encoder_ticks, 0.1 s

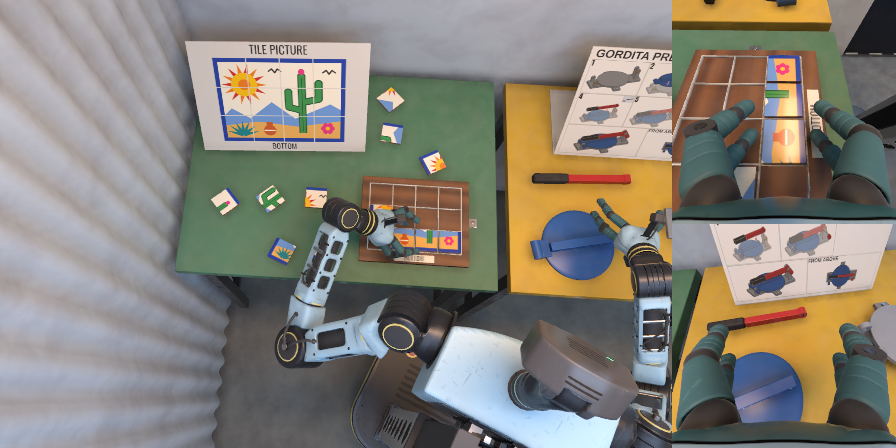R joints 27 22 -24 127 17 -86 113, 549 -119 138, 79 21 -57, 26 -96 0, 112, tips 19 -66 131, 19 66 131, -19 66 131, -19 -66 131. L joints -41 33 49 133 100 -90 27, 299 303 47, 31 -69 -65, -91 -41 0, 61, tips 19 39 131, 19 -38 131, -19 -39 131, -19 39 131. Torso joints 641. Base. Camera -108 297 1368, 26 13 -96, 46 -89 0
2354,2294,1770,3490,2239,1064,3332,112,19,-66,131,19,66,131,-19,66,131,-19,-66,131,1587,2424,2602,3559,3190,1023,2356,61,19,39,131,19,-38,131,-19,-39,131,-19,39,131,641,0,0,2048

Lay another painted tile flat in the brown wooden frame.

2354,2294,1771,3489,2239,1065,3331,112,19,-66,131,19,66,131,-19,66,131,-19,-66,131,1655,2501,2544,3596,3203,1060,2465,61,19,39,132,19,-38,131,-19,-40,131,-19,39,131,641,0,0,2048
